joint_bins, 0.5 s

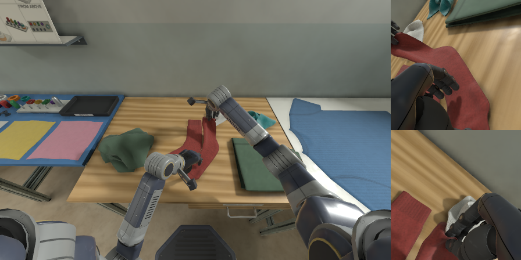R joints 12 59 -54 70 23 -79 40, 643 -70 217, 0 0 -100, 100 -1 0, 0, tips 14 37 124, 21 49 125, 5 49 124, -12 47 122, -28 49 109. L joints -65 2 40 117 9 -80 -15, 387 12 146, 4 -3 -100, -76 65 -5, 62, tips 14 -8 124, 21 -85 125, 4 -86 125, -13 -85 122, -27 -88 109. Torso joints 528. Base. Head 0 49. Camera 112 0 726, 66 0 -75, 0 -100 0

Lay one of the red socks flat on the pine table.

128 128 128 128 128 128 128 0 128 128 128 128 128 128 128 128 128 128 128 128 128 128 128 127 122 126 123 130 138 130 165 128 128 128 128 128 128 128 128 128 128 128 128 128 128 128 128 128 128 128 128 128
